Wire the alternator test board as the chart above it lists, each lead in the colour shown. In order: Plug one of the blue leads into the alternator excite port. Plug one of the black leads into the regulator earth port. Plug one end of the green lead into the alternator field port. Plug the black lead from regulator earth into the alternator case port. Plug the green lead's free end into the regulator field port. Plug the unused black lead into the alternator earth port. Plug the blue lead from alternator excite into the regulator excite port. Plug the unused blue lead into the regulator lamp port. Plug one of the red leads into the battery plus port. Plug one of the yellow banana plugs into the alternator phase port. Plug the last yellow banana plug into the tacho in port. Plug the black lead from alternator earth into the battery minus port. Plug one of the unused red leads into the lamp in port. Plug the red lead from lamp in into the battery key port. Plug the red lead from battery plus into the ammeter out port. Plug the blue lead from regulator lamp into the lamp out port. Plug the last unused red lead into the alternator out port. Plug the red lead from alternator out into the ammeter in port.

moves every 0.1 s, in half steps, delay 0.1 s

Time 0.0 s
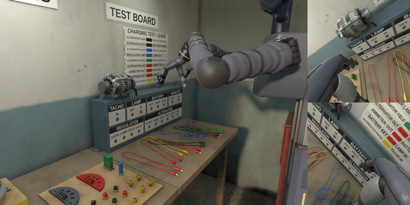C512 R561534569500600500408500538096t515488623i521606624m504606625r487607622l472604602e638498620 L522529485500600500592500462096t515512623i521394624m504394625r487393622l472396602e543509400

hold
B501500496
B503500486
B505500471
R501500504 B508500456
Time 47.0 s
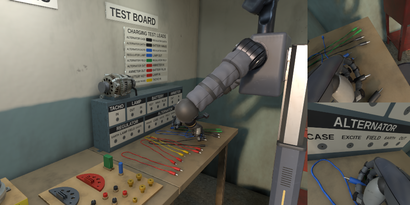C512 R536617584469595493477500597000t517535606i520556608m507544566r490540558l479540553e625547598 L572618532525596488456500410000t517464605i521443608m507456565r490460558l479460553e532548443

R500494500m500500497l500501498 L500494500m500499498l500499498
Rm500501498r499501499l500501499 Lm500499498r499499499
hold
hold
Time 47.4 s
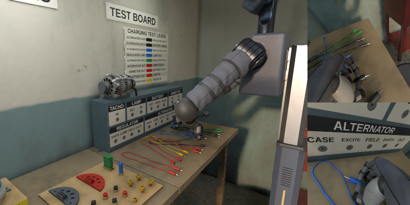C512 R536617584469595493477500597000t517535606i520556608m507545563r490542556l478541551e625547598 L572617532525596488456500410000t517464605i521443608m507455563r490458556l478459551e532548443

Rr500502499l500501499 Lr500498499l500499500
hold
R500498500497502500500 L497498500500496500500
R500496500494506499500 L493494497500492500500
R500490500487514499500 L484488494497484500500
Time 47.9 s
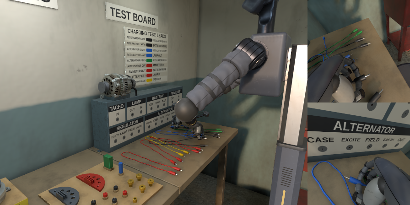C512 R536616584469595492478501598000t517535606i520556608m507545563r490543556l478542551e625547598 L572617532525596488458500409000t517464605i521443608m507455563r490457556l478458551e532548442

R499486498482522498500e494496502 L474480491497472500500
R498482501477528499500e494494502 L463476485497460500500
R498478501476530500500 L452474480496450498500
R497474500474530501500 L437474476495444496500
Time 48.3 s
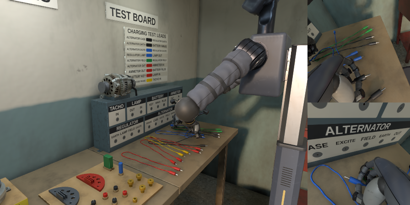C512 R535613584467593484495515599000t517535606i520556608m507545563r490543556l478542551e624546598 L565612530528596493480498402000t517464605i521443608m507455563r490457556l478458551e532545433

R497474500472532502500 L426476471495440496500
R493482505473532504500 L420478466493438497500
R489492508475532506500 L417482465495436496500t504490495i500512492
R484502511476532507500 L414484465495436493500t504489494i500513491
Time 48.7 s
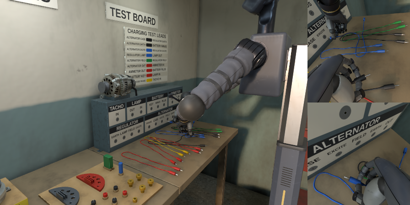C512 R534609584460588475517534592000t517535606i520556608m507545563r490543556l478542551e624547597 L549607524531595502524494403000t517464605i521443608m507455563r490457556l478458551e535540420

R482508513474530508500 L414488465495436493500t504487494i499514490
R482512513475530510500e500506493 L416492466497436495500t504488494
R483512514476532512500e501508494 L416494466497436495500t504486493i499515490
R485512513478534513500e504512492 L416494466498436494500t504483490i502517488
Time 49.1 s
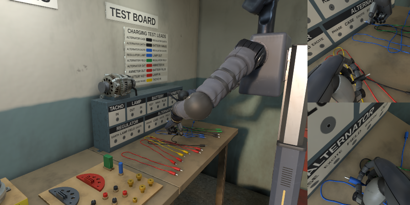C512 R529610586448580470534552578000t517535606i520556608m507545563r490543556l478542551e624549595 L531605517532594515566490425000t519464605i520443607m507455563r490457556l478458551e538537412

R484514511479532515500 L416496466500436493500t503485492i502515490m500499499l500500499
R484510511480528514500 L417500468500438493500t503487494i502513492
R487510509484524511500 L415502469500438493500t503488495i502512493e506506501
R490508507490516510500 L415502472501436494500t502489495e503512508
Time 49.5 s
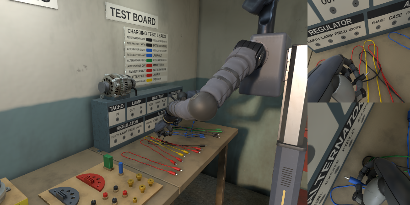C512 R525612589434569471544567560000t517535606i520556608m507545563r490543556l478542550e625552593 L512604510527592528592485463001t520464605i519443607m507454562r490457556l478458550e540538410

R493504505495508506500 L413504473501436494500i502511494e503520515
R498502504 L414506475501436494500t501487493i503513492m500500501l501500501e503526522
L414508477502436496500t501488494i503512493
L413510480505436497500t501487493i503513491
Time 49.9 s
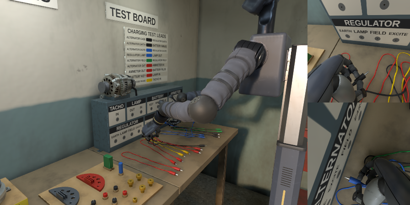C512 R524613590430566473545571555000t517535606i520556608m507545563r490543556l478542550e625552593 L493605505514591539598481509001t520465605i518443608m507454562r490457556l478458551e541543415

L415512483505436497500t501487494i503513492
L414514489505436497500t501485493i503514491
L416518495503438498500t502487494i503513492
L425520501503444498500t502485492i504515490e485524576
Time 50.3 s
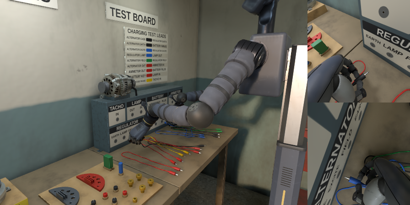C512 R524613590430566473545571555000t517535606i520556608m507545563r490543556l478542550e625552593 L474608502497589546582476552001t520464605i518443607m507454563r490457556l478458551e540551427

L434522507504452499500t502482490i504518488
L446520511503464500500t502479487i505520485
L461516515500474500500t503477485i506522483
L475512513500484500500t503476484i506523481
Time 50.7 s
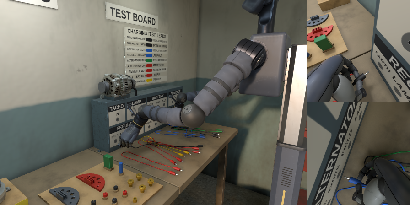C512 R524613590430566473545571555000t517535606i520556608m507545563r490543556l478542550e625552593 L460612503483588545562474574000t520464605i519443607m507454563r490457556l478458551e537553442

L487508509t502478487i505521484
L493504505500498500500t501483490i504518487m500500498r500500499l500500499
Lt501487493i503515490r500499498l500499498
Lt501491496i503512493l500500499
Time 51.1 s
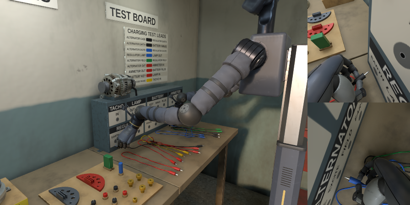C512 R524613590430566472545571555000t517535606i520556608m507545563r490543556l478542550e625552593 L457614505481588544557474577000t520464605i519443607m507454562r490457555l478458550e537553446

Lr499500500
Lt501490495m500500501r500500501l500501501
hold
hold
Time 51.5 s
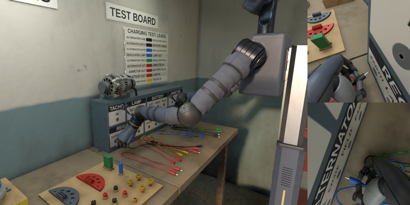C512 R524613590430566472545571555000t517535606i520556608m507545563r490543556l478542550e625552593 L457614505481588544558474577001t520465606i518443608m507454561r490456555l478458550e537553446

hold
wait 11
Lt500489495r500501500
hold
hold
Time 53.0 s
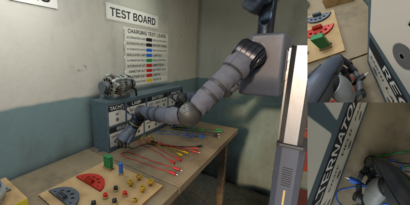C512 R524613590430566472545571555000t517535606i520556608m507545563r490543556l478542550e625552593 L457614505481588544558474577001t519465605i519443608m507454562r490457556l478458550e537553446

hold
hold
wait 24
Lt500490495i503512492
hold
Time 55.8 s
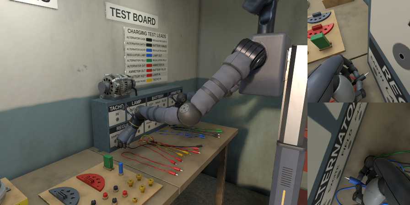C512 R524613590430566472545571555000t517535606i520556608m507545563r490543556l478542550e625552593 L457614505481588544558474577001t519465605i518443608m507454562r490457556l478458550e537553446

hold
hold
hold
hold
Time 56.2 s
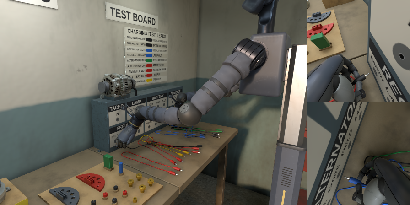C512 R524613590430566472545571555000t517535606i520556608m507545563r490543556l478542550e625552593 L457614505481588544558474577001t518465605i519443607m507454562r490457556l478458550e537553446

hold
hold
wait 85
Lt502489495i502511493
hold
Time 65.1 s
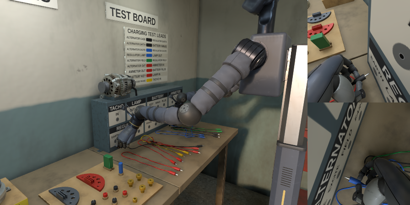C512 R524613590430566472545571555000t517535606i520556608m507545563r490543556l478542551e625552593 L457614505481588544558474577001t518465605i519443607m507454562r490457556l478458550e537553446

hold
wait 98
R497500502 L497498502500504500500
R495498506500502500500 L493496505500508500500
R493498507 L491496504
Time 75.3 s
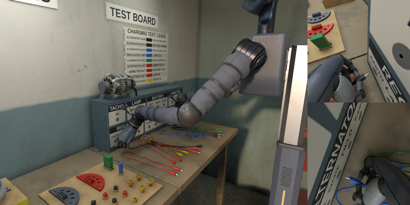C512 R524613590430566473545571555000t517535606i520556608m507545563r490543556l478542550e625552592 L457614505482588544559474576001t518465605i519443607m507454562r490457556l478458550e536553446

R492498506 L493498505500506500500
R492500506 L495498506
R492498506 L492498506
R493496507501500502500 L492498506501500502500
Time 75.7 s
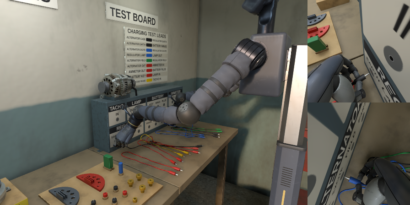C512 R522613592430566473545571554000t517535606i520556608m507545563r490543556l478542550e623551592 L455613506483588545562474574001t518465605i519443607m507454562r490457556l478458550e535552447

R496494508501502502500 L491496504502498503500
R497492509502504503500 L491492501503498505500
R495486511503506505500t503515492i502486491 L490490502505498507500
R491486511503506505500t503517490i503483489 L489492508505498507500t503487494i503512492m500501501
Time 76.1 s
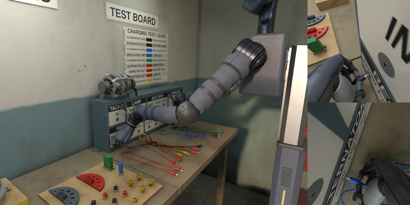C512 R521612593428565475545571554001t517535606i519557608m507545563r490543556l478542550e623551592 L453612507481587546562474574001t517465605i519443607m507454562r490457556l478458550e535552447

R486490512503506505500t504520488i504481487 L488494514505498507500t503485492i503515490
R481492515503504505500t504522486i505478484 L483494517t504482490i504517488
R480494517t504525483i506476481 L483494517502500503500t504480488i505520485
R480492517t505527480i506474478 L484494516t504477486i505521484
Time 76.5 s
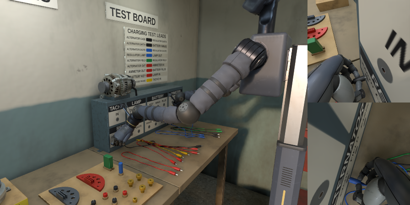C512 R520611595426564479545571554000t516536606i518557609m507545563r490543556l478542550e622551592 L451612508477585548561474575000t517465605i519443607m507455563r490457556l478458550e535552449

R480492514t506526481 L484494516t506475483i506523481
R484494511501500502500i507473477 L484494519
Ri507472477 Lt506475483
hold
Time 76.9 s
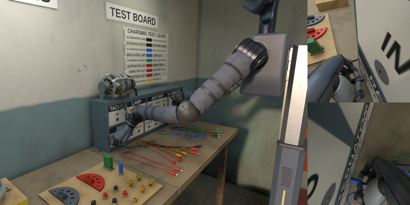C512 R519610596426564479546571554000t515537606i518558609m507545563r490543556l478542550e621550591 L451612508477585548561475575000t516464605i518443607m507455563r490457556l478458550e535552450

hold
L489496515
L493496515
L495492513
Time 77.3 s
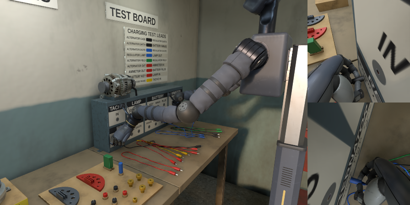C512 R519610596426564479546571554000t515538606i518558609m507545563r490543556l478542550e621550591 L450612509476585548561475575000t515464605i518442608m507455563r490457556l478458550e535553450

L493490515
L493494517
L491496518
L490500517
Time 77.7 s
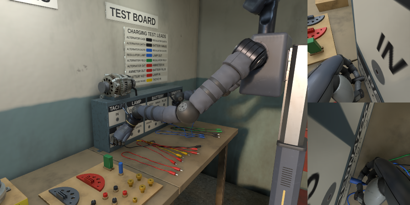C512 R519610596426564479546570554000t515538606i518558609m507545563r490543556l478542550e621550591 L450611509477585548561475575000t516463605i518442608m507455563r490457556l478458550e535552451

L488502514
hold
L488498511
L489498512
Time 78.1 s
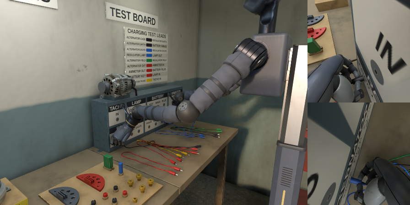C512 R519610596426564479546571554000t515538606i518558609m507545563r490543556l478542550e621550591 L450612509476584548561475575000t516464605i518442608m507455563r490457556l478458550e535552451

L490496514
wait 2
R493494505t506523483i506474480m500500501r500499501l500499501 L497496509t503487493i503514492
R500494500t504512492i503485490m500499505r500498503l500500503 L503496505t501500500i500501500
R502494499t503498499i500501497m500501507r500499505l501498504 L506498501t500502500i500499500
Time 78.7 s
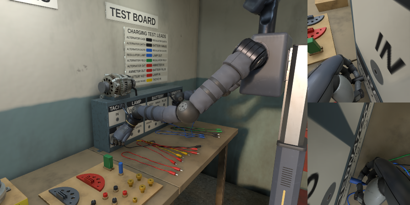C512 R519610596426564479546571554000t515537606i518558609m507545563r490543556l478542551e622551591 L450611509476584548561475575000t516464605i518442608m507455563r490457556l478458550e535553450

R503494498t502491501i499507498m500499509r500499506l501498504 L506498501t500503501i500498500
R503492500t502490502i499507498m500499507r500499505l500499503 L506496501t500504501i500497499
R504494499t500493501i499506499r500499504l500500502 L508492497t500504500i499496499m500501503r500501502l500501501
R507488500t500498500i500502501r500500505l500500502 L510488490t501502500m500501506r500503503l500501503e498496480
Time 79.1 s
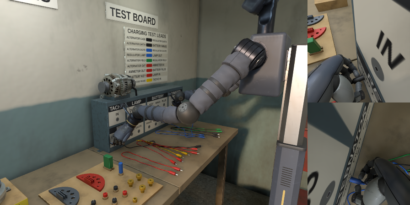C512 R519609596426563479545571554011t518529607i518565607m507544574r490541563l478540556e623551592 L451611509477584549562474574006t516468606i518438608m507455563r490457556l477458550e536553448

R512480499t500501499i500500501 L516482489t501501500m500500506r500502506l501502506
R514474500502496499500i500499501r500500502l500500502e514492520 L527478486499504498500m500500506r500501504l501500504
R517468500502490499500i500499500r500499500 L537476486499512498500m500500505l501500502
R521460502503482498500l501500501 L548476488497520500500m500500504r500500502l500500502
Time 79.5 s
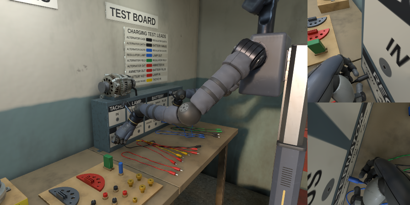C512 R522605595426564478544570556011t518529606i518566608m507544574r490541567l478540558e626550596 L456607507478585549563475573008t517469606i518436608m507456571r490459561l478460555e537552440

R528456502504472495500r500500499l501499501 L558476492496528501500t501500500i500501500
R536452502507460493500 L566478493496536501500r500500502
R543452502510450493500 L571482497496542501500r500500502l501500502
R547454501511442495500e542466549 L573486500495546503500r500500502e508472434
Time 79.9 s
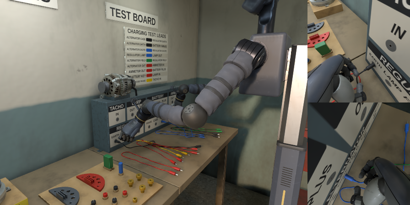C512 R529595595436568464532566568010t518529606i518565608m507544574r490540566l479539559e632546604 L469602505489586550578477558008t518469606i518436608m507456574r490460563l478460557e540550427

R553460502513438494500 L574490505495548503500r500500502
R556466503514436495500 L574492505495550503500l500501501
R559472500514436495500 L573494507495550503500
R562478501515436497500 L573496507495548503500
